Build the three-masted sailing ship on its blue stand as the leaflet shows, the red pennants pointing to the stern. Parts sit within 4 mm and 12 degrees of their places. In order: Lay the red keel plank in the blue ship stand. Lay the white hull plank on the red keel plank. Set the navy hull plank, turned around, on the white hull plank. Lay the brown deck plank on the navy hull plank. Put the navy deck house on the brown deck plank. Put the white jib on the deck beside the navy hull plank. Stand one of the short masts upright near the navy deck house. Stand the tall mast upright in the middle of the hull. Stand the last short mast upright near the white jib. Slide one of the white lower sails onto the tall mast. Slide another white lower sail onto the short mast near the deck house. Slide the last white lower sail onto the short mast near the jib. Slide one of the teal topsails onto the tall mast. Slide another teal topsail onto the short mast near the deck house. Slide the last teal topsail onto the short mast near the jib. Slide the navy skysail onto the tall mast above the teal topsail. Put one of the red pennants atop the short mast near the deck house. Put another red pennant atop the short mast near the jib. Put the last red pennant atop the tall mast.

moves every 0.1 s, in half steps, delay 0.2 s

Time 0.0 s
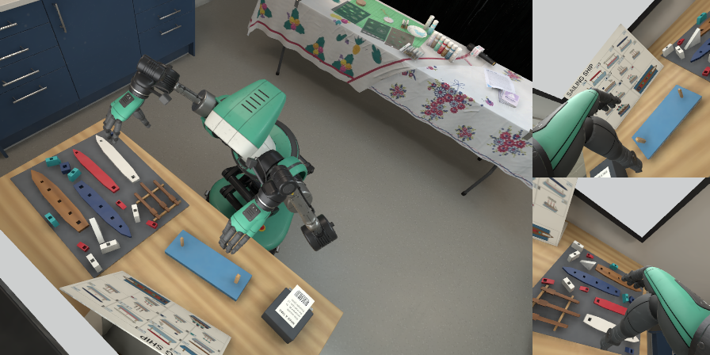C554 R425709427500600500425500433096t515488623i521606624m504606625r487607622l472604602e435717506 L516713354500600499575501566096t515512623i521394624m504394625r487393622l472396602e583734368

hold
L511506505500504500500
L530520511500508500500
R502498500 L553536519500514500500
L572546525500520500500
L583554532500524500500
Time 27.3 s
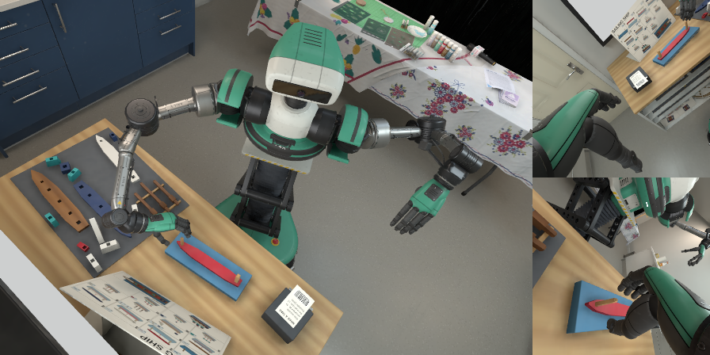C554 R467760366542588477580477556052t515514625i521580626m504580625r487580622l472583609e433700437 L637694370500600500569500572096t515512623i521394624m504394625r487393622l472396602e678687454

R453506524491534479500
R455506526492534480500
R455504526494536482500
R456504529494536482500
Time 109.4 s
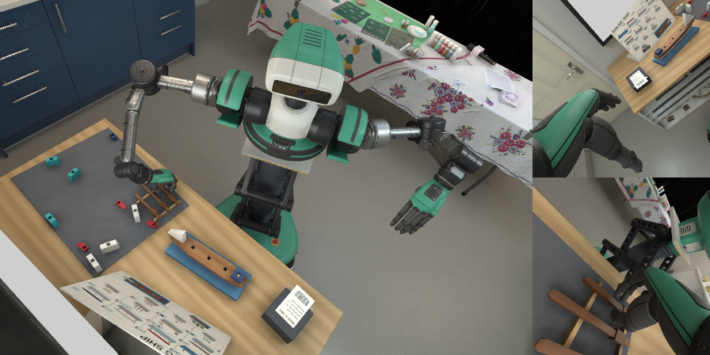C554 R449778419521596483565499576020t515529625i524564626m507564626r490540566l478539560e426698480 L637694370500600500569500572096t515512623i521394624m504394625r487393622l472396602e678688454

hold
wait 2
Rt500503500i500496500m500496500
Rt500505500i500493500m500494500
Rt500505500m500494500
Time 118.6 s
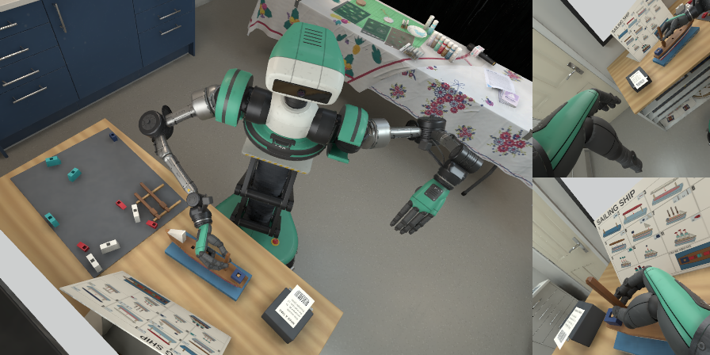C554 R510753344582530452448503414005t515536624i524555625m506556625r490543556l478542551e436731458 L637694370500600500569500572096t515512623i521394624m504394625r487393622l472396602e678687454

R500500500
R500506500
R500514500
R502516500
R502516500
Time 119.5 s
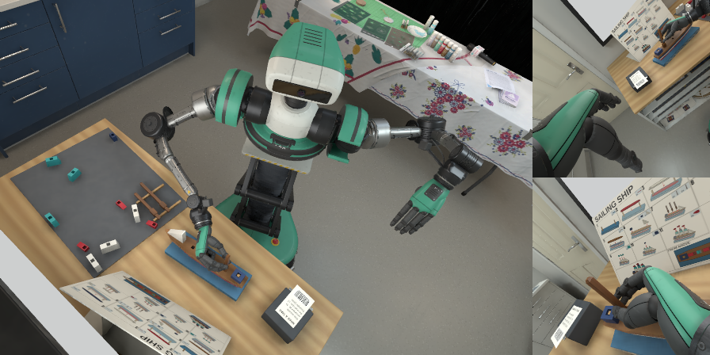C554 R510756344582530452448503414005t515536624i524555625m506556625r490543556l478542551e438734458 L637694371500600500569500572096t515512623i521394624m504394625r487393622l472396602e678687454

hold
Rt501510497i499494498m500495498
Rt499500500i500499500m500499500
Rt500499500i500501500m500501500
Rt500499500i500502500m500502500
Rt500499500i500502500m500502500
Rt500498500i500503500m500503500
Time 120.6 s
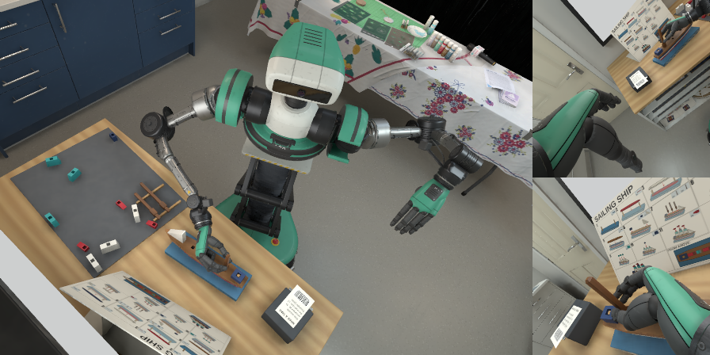C554 R510756344582530452448504414016t515531624i524562626m506562626r490543558l478541552e438734458 L637694370500600500569500572096t515512623i521394624m504394625r487393622l472396602e678687454

R500490502r500501503
R500472502r500500502l500500502e489478495
R500454500r500500502e484466490
R500442500r500499502
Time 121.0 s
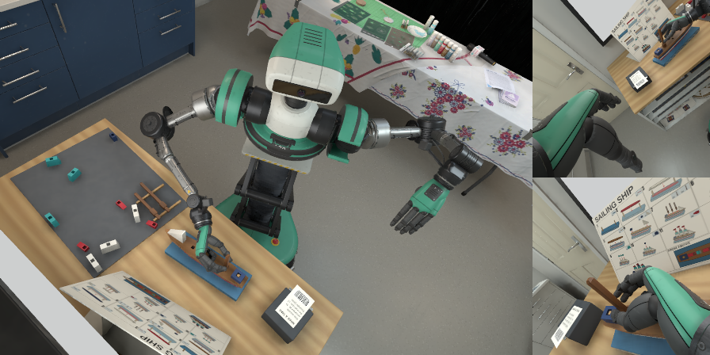C554 R510754344582530452448503415019t515530624i524564626m506563626r490542564l478540556e437732458 L637693370500600500569500572096t515512623i521394624m504394625r487393622l472396602e678687454

R500440500l501500502
R500436500r500499501
R500436500
R500438502
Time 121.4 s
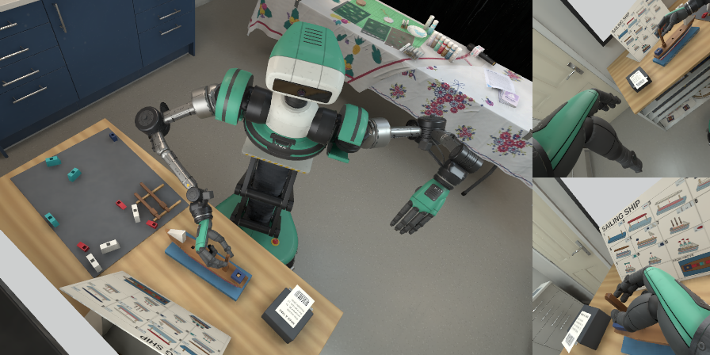C554 R510742344582530452448504415019t515530624i524564626m506563626r490540566l479540559e434725456 L637694370500600500569500572096t515512623i521394624m504394625r487393622l472396602e678687455

R500442502
R500452500
R500470500
R500486500
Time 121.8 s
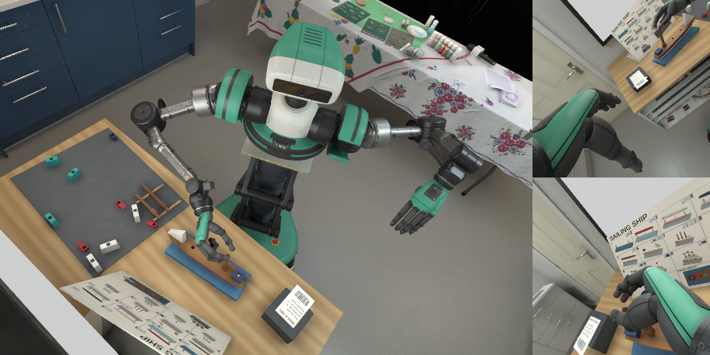C554 R510730344582530452448504415019t515530624i524564626m506563626r490540566l479540559e431719455 L637694371500600500569500572096t515512623i521394624m504394625r487393622l472396602e678687455

hold
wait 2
Rt501499500i500502500m500500499
Rt500490502i499512502m499492493
Rt500476502i496527502m499481476
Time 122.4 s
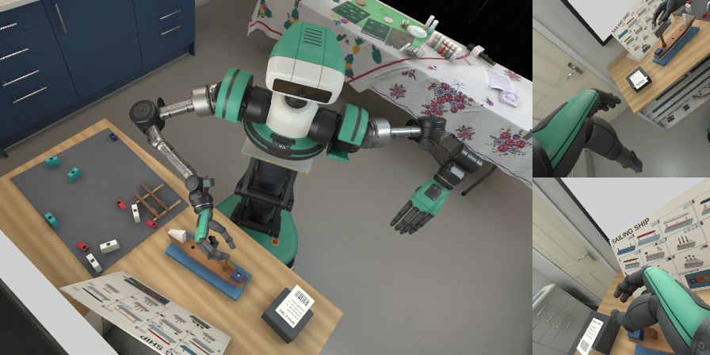C554 R510728344582530452448504414019t515530624i524564626m506563626r490540566l479540559e431718454 L637694370500600500569500572096t515512623i521394624m504394625r487393622l472396602e678687455

Rt500465499i493534498m500481460
Rt500469497i493528496m501490461
Rm501499479
Ri498506498m500500492
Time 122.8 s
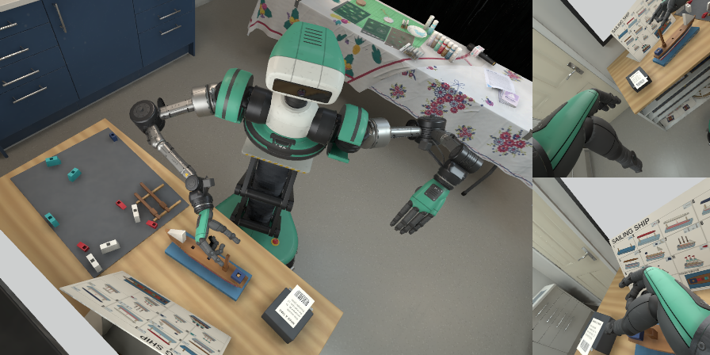C554 R510728344582530452448504414060t515496625i517600626m506542585r490540566l479540559e431718454 L637694370500600500569500572096t515512623i521394624m504394625r487393622l472396602e678687455

Rm500501495
hold
hold
hold
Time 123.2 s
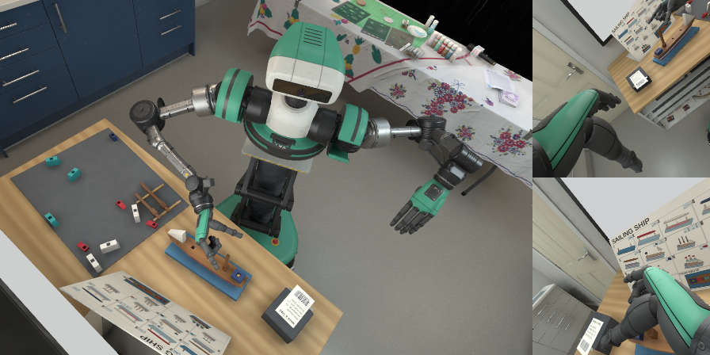C554 R510728344582530452448504414071t515488623i516605624m506543575r490540566l479540559e431718454 L637694370500600500569500572096t515512623i521394624m504394625r487393622l472396602e678687455

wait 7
R478496505503500505500t500506501i499492502
R453494509506502508500t500512501i499486502
R425504515507504512500t501515501i500483501
R407520521508504516500t500513500i500488500
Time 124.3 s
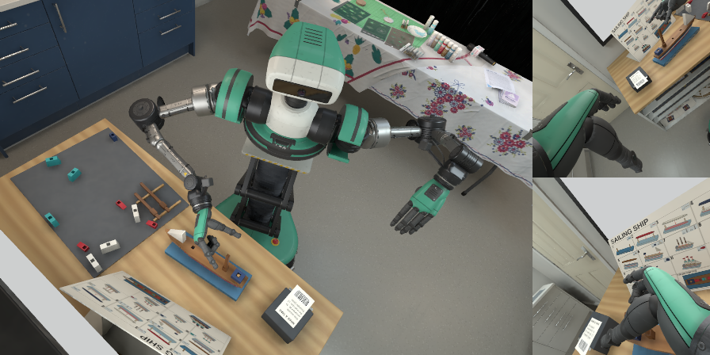C554 R507728344581533452448504415066t515492624i515601625m506544574r490540566l479540559e431717455 L637694370500600500569500572096t515512623i521394624m504394625r487393622l472396602e678687455

R397532525510504517500t500512500i500489500
R397534529512504517500t500514500i500488500
R400538534512504517500t500513500i500488500
R402540539510504519500t500511500i500488500
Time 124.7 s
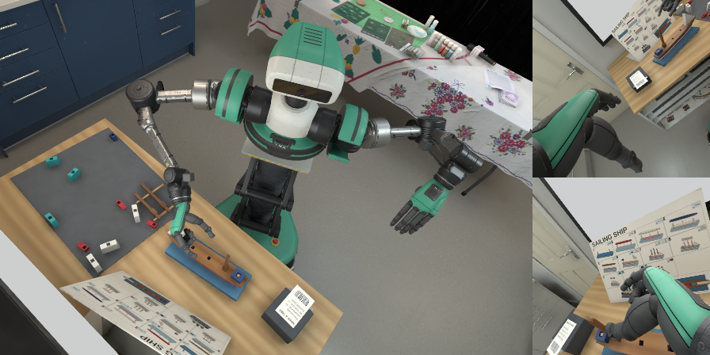C554 R488733349576544452445504416039t515509624i515583625m506544574r490540566l479540559e427706466 L637693371500600500569500572096t515512623i521394624m504394625r487393622l472396602e678687455

R408542548510504519500t500509500i500488500
R415544556512504519500t500509500i500494500
R421542565512504517500t500505500i500497500
R429544574512504517500t501504499i501493499r500500499e513460559
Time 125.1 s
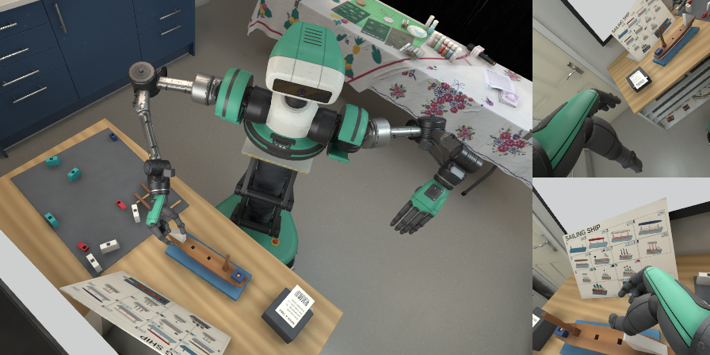C554 R469742358568557454443503418018t515523624i515568626m506544574r490540566l479540559e426697478 L637694370500600500569500572096t515512623i521394624m504394625r487393622l472396602e678687455

R438544580512504519500t500501500i500497500r499500500
R447542586512504519500t500503499i500497499r500501500
R455544594512504517500t501510498i501491497m500500498r500501498l500500498
R463542596512504517500t499500500i499500500m500500501r501500500l500499500
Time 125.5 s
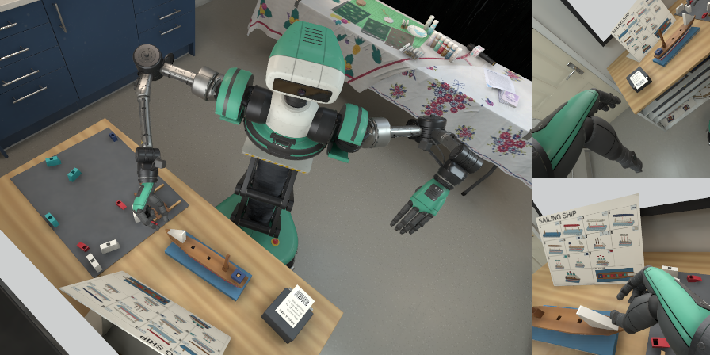C554 R454751374559569458440502420011t515528624i516563625m506544574r490540566l479540559e429689490 L637693370500600500569500572096t515512623i521394624m504394625r487393622l472396602e678687455

R468542599512504517500t500504499i500496499m500500499r500500499l500500499
R473542598512504517500t499496502i499506502m500500501r500500501l500500501
R477544595512504517500t500498501
R482548584510504517500t500497501m500500501
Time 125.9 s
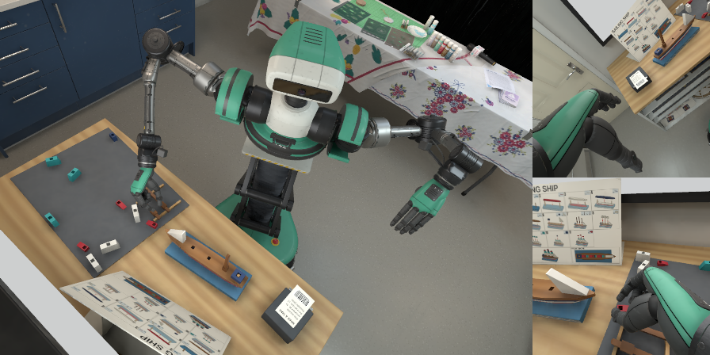C554 R445761397547580463437501423005t515532623i516560624m506544573r490540565l479539559e437679506 L637694370500600500569500572096t515512623i521394624m504394625r487393622l472396602e678687455

R490546559507502512500
R494540534506500508500
R497524514
hold
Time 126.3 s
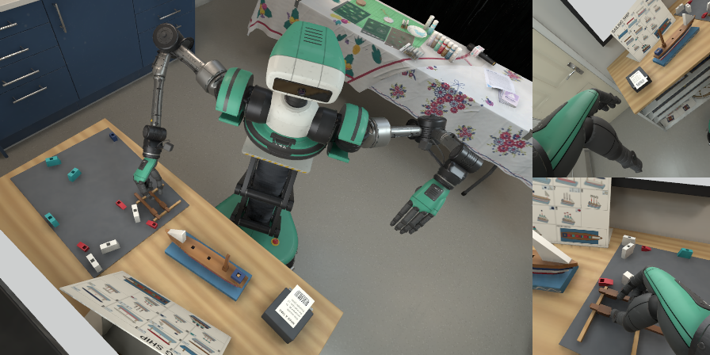C554 R442770410539586467435500424009t515529624i515564626m506544574r490541566l478539559e442682514 L637693371500600500569500572096t515512623i521394624m504394625r487393622l472396602e678687455

R500500500
hold
R500502500
R502514499502502500500
R505528497
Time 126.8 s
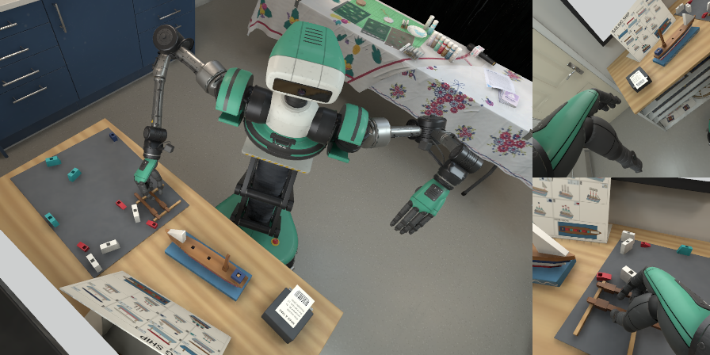C554 R442772411538587468435500424009t515529624i515564626m506544574r490541566l478539559e442682514 L637693371500600500569500572096t515512623i521394624m504394625r487393622l472396602e678687455

R505536497
R502534499
R500520500
hold
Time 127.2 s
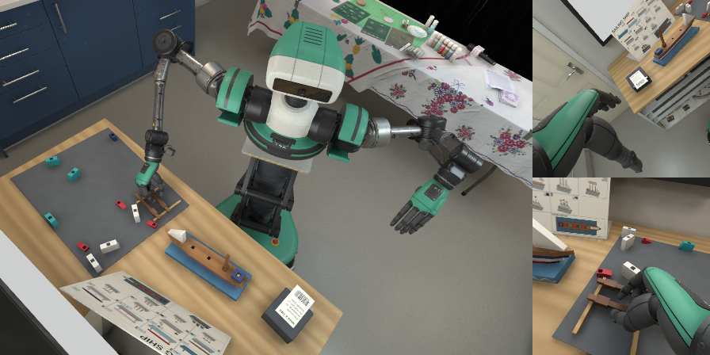C554 R443777410538587468435501424009t515529624i515564626m506544574r490541566l478539559e441689514 L637694370500600500569500572096t515512623i521394624m504394625r487393622l472396602e678687455

hold
R500500500
Rt500503500i500496500
R500500500t500505500i501494500
Rt500505500i501494500
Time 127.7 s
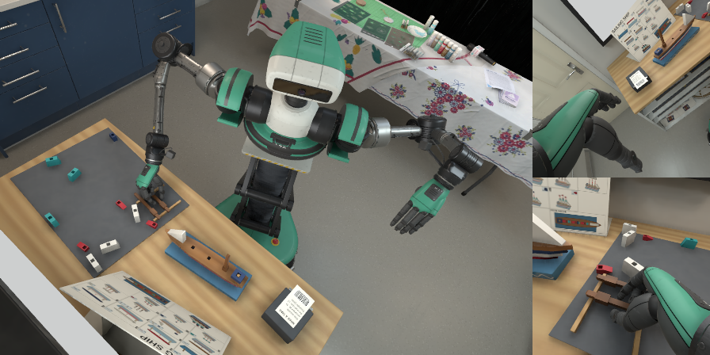C554 R443779410538587468435501424009t515529624i515564626m506544574r490541566l478539559e441690514 L637694371500600500569500572096t515512623i521394624m504394625r487393622l472396602e678687455

Rt500505500i501494500
Rt500505500i501494500
Rt500501499i500497499
Rt500505498i500494497m500500499r500500499
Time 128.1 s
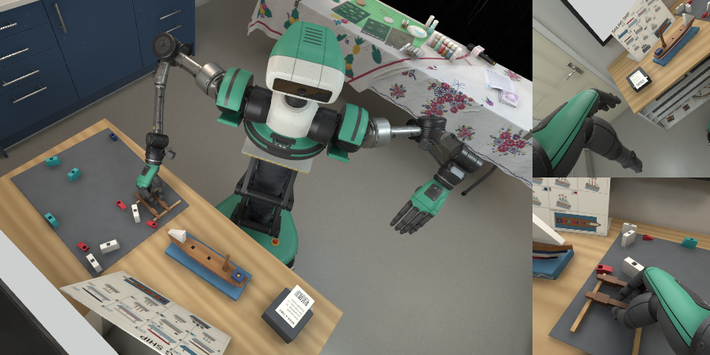C554 R443779410538587468435501424002t515534625i516558626m506544574r490541566l478539559e441690514 L637693371500600500569500572096t515512623i521394624m504394625r487393622l472396602e678687455

Rt500509497i501491496m500500497r500500497l501500497
R500498500t501509497
R500486500m500500497r500500497
R500474500m500500497r500500497l500500498
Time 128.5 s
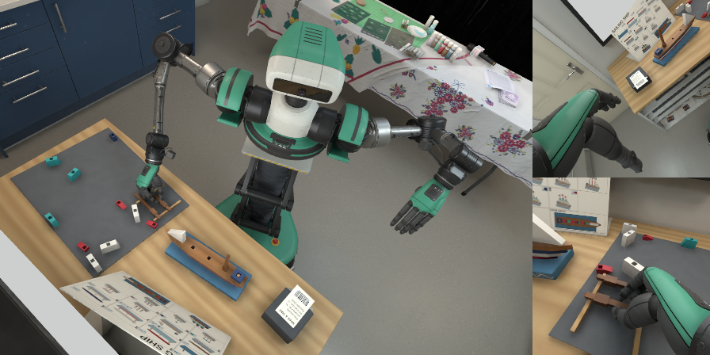C554 R443779410538587468435501424000t515535624i516556625m506544573r490541565l479539559e441690514 L637694370500600500569500572096t515512623i521394624m504394625r487393622l472396602e678687455

R500468500m500500497l500500498
R500472500m500500497r500500497l500501498
R500482500
Rm500500497r500501497l500501498
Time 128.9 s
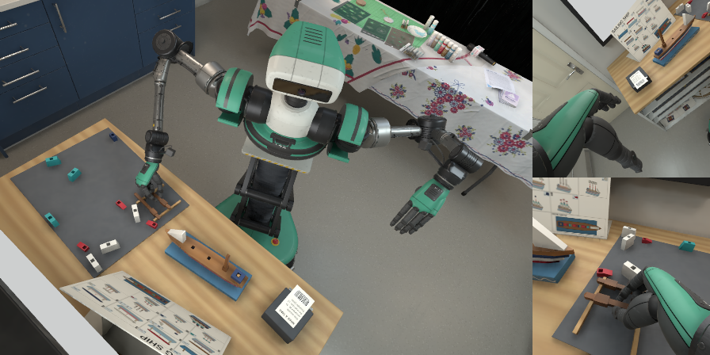C554 R443775410538587468435501424000t515535624i516556625m506544569r490540561l479540555e441686514 L637693371500600500569500572096t515512623i521394624m504394625r487393622l472396602e678687455

hold
Rm500500497l500501498
R500498500500500502500m500500497r499501498l500501498
R499484496498496508500
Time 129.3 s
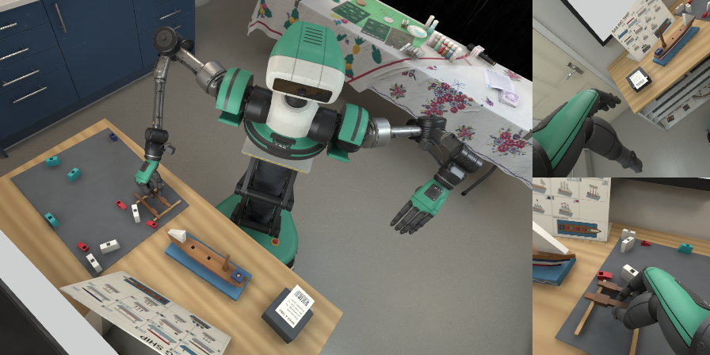C554 R443773410538587468435501424000t515535624i516556625m506544566r490541558l479541553e442684514 L637694371500600500569500572096t515512623i521394624m504394625r487393622l472396602e678687455

R499470487497492514500
R497458470497486522500
R493454453495480528500
R490460440495478530500
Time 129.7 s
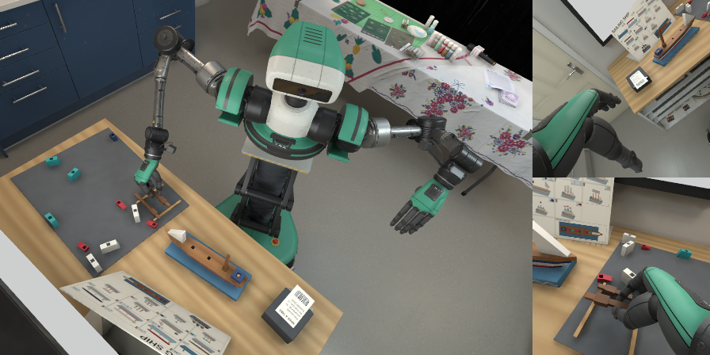C554 R442769409533589468438495422000t515535624i516556625m506544563r490542556l478542551e442683514 L637693371500600500569500572096t515512623i521394624m504394625r487393622l472396602e678687455

R487468433493478529500
R488474429493476531500
R488476427493476531500
R489480425493478531500
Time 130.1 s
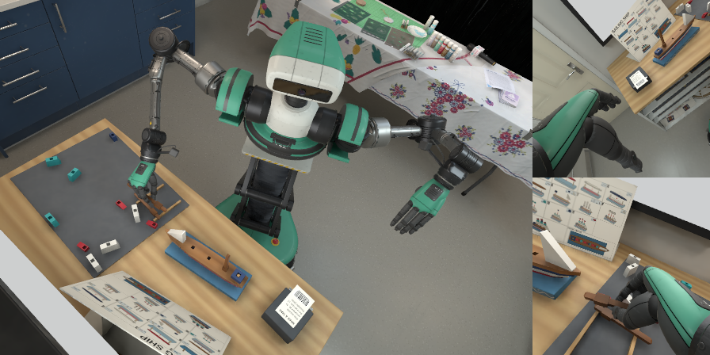C554 R440762398521593469451483414000t515535624i516556625m506544563r490542556l478542551e438683509 L637694370500600500569500572096t515512623i521394624m504394625r487393622l472396602e678687455

R491482424493478531500
R493484424493478531500
R497484425493478531500
R501484426492478533500
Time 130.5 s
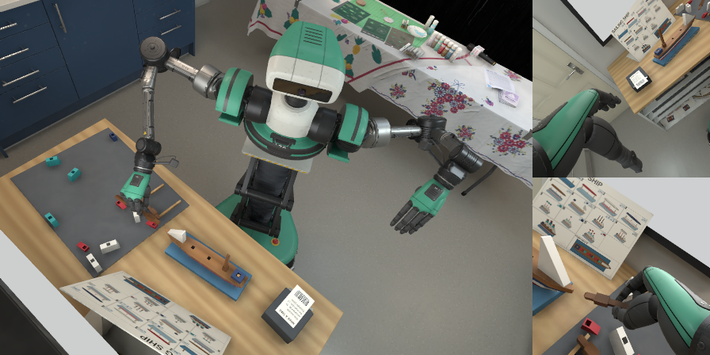C554 R437758380504594467474469408000t515535624i516556625m506544563r490542556l478542551e430689495 L637693371500600500569500572096t515512623i521394624m504394625r487393622l472396602e678687455

R507482426494478534500
R515480428493478531500
R525480430493478531500
R538480437493478531500
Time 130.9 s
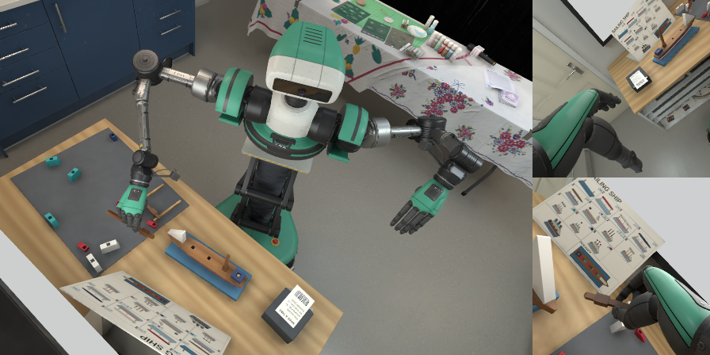C554 R437755365488592462497462408000t515535624i516556625m506544563r490542556l478542551e427694483 L637693371500600500569500572096t515512623i521394624m504394625r487393622l472396602e678687455

R548478446493478531500
R559478459493478531500
R567480469493478531500
R574484481495478532500
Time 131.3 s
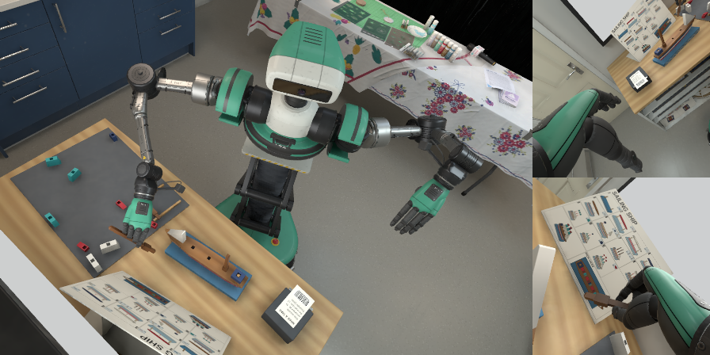C554 R443751353477587456518460410000t515535624i516556625m506544563r490542556l478542551e426698475 L637694370500600500569500572096t515512623i521394624m504394625r487393622l472396602e678687455

R577486489495476532500
R579486496493476531500
R580488502493476529500
R579488506495478530500
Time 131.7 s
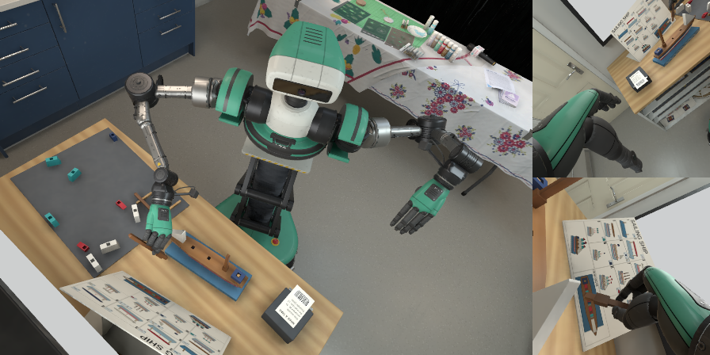C554 R457747348466578448541463417000t515535624i516556625m506544563r490542556l478542551e426702468 L637694370500600500569500572096t515512623i521394624m504394625r487393622l472396602e678687455

R578490510495478532500
R577490512493478531500e503506470
R577492514495476532500
R577494514495476530500
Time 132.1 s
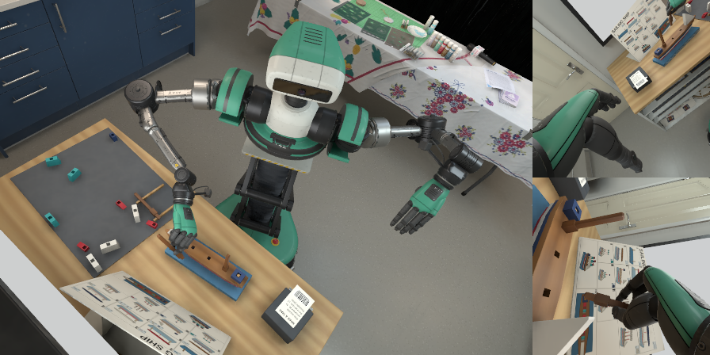C554 R473744348459568439561471427000t515535624i516556625m506544563r490542556l478542551e427704462 L637693370500600500569500572096t515512623i521394624m504394625r487393622l472396602e678687455

R576498516495476530500
R572504517493478529500
R562512515494480527500
R543522510498486518500
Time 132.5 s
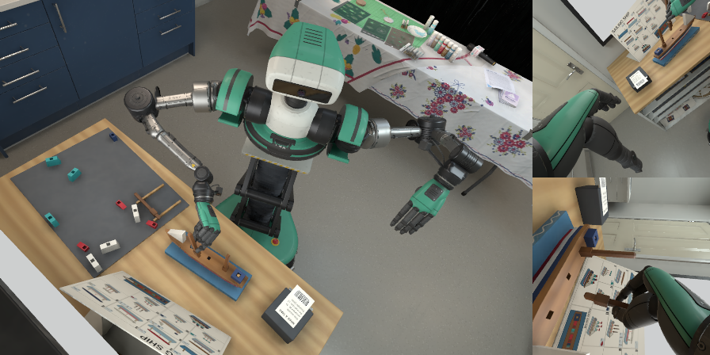C554 R491742351457554428579485441000t515535624i516556625m506544563r490542556l478542551e428707453 L637693370500600500569500572096t515512623i521394624m504394625r487393622l472396602e678687454

R519528505500494510500
R506520501
hold
hold
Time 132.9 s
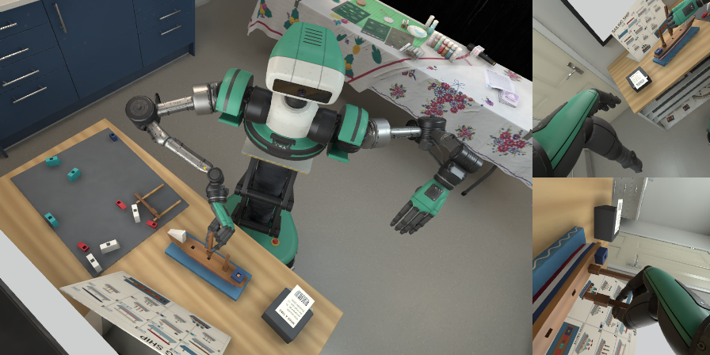C554 R498747353456547423585494448000t515535624i516556625m506544563r490542556l478542551e430710450 L637694370500600500569500572096t515512623i521394624m504394625r487393622l472396602e678687454

hold
R498502500502498499500
R496504499t502509498m500501499r500501500
R496506499504498499500
R496506501504498499500
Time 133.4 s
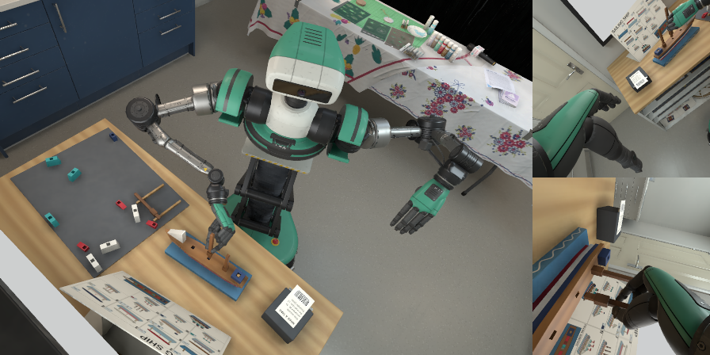C554 R498747353457548423585494448000t515535624i516556625m506544563r490542556l478542551e430710450 L637694370500600500569500572096t515512623i521394624m504394625r487393622l472396602e678687455

R498508500
R500512500
R500518500
R500522500
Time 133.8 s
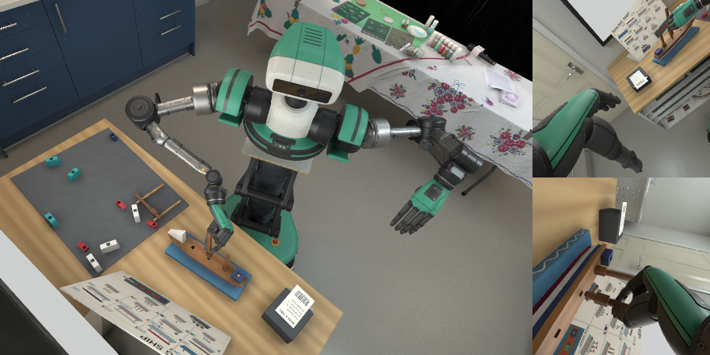C554 R497749353458550424586494449000t516535624i516556625m507545562r490543556l478542551e430710451 L637694370500600500569500572096t515512623i521394624m504394625r487393622l472396602e678687454

R500516500
hold
hold
hold
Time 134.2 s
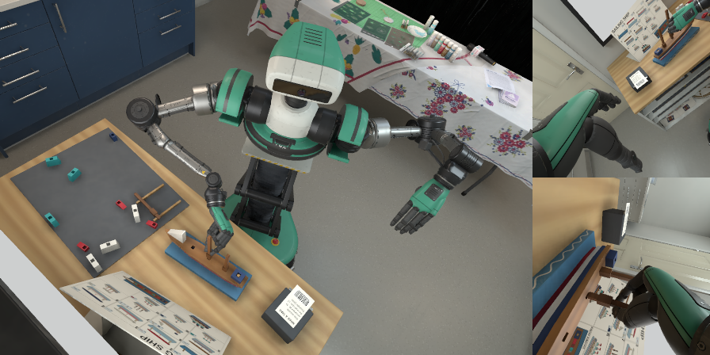C554 R498752353458550424586494449000t514535624i516556625m507545562r490543556l478542551e430711451 L637693371500600500569500572096t515512623i521394624m504394625r487393622l472396602e678687455

R500494500
R500488502
R500488500
hold
R500496500
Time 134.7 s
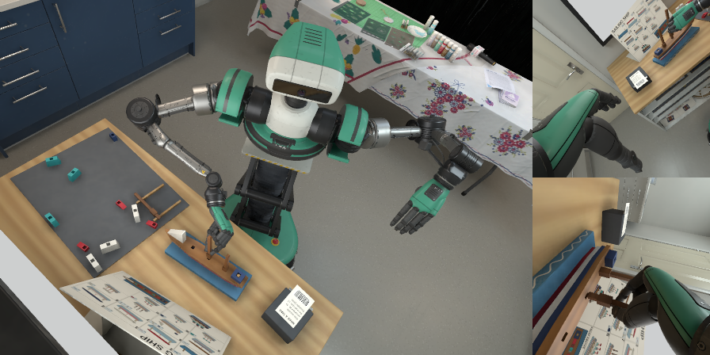C554 R498751353458550424586494449000t515535624i516556625m507545562r490543556l478542551e430711451 L637694370500600500569500572096t515512623i521394624m504394625r487393622l472396602e678687454

hold
hold
R500500500501500502500
R500500500501498504500
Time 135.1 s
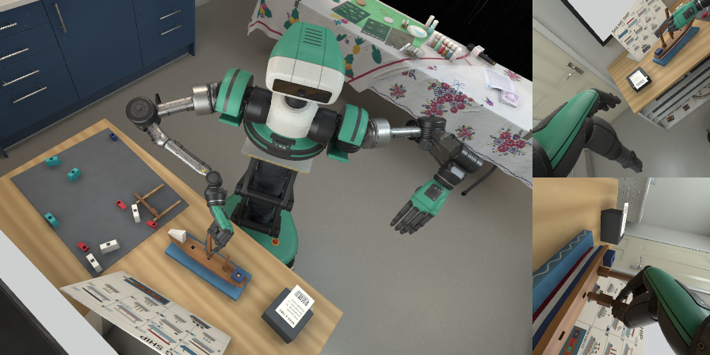C554 R498750353458550424586494449000t515535624i516556625m507545562r490543556l478542551e430711451 L637693370500600500569500572096t515512623i521394624m504394625r487393622l472396602e678687455

R500498500503498505500
R498500500503498505500
R500502500501500504500
R500508500500500502500
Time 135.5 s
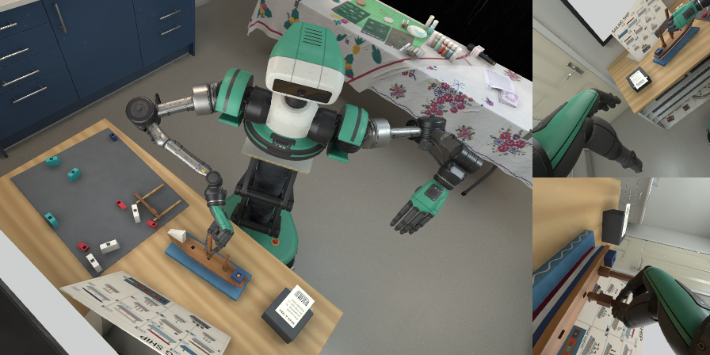C554 R498750353458550424586497450000t515535624i516556625m507545562r490543556l478542551e430710450 L637694370500600500569500572096t515512623i521394624m504394625r487393622l472396602e678687455

R500516500
R500522500
Re501500496
R502506500
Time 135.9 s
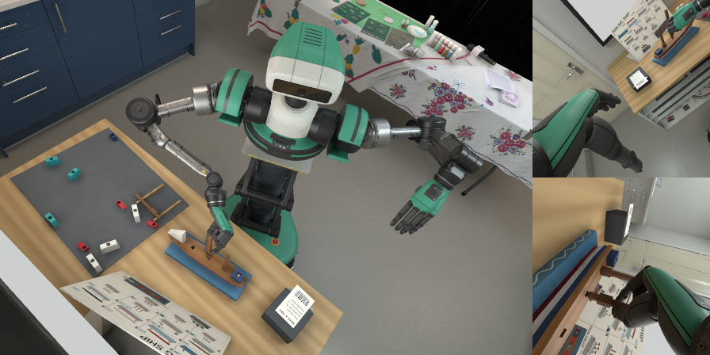C554 R497752353457549424587499450000t515535624i516556625m507545562r490543556l478542551e430711450 L637694370500600500569500572096t515512623i521394624m504394625r487393622l472396602e678687454

R500500500
hold
hold
hold
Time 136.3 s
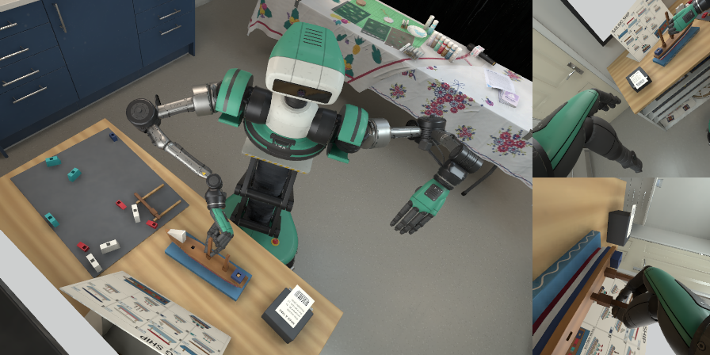C554 R498754353457549424587498450000t515535624i516556625m507545562r490543556l478542551e430711449 L637693370500600500569500572096t515512623i521394624m504394625r487393622l472396602e678687454

R500506500
R500514500
R500516500
R500514500
R500508500t502509497i501493498
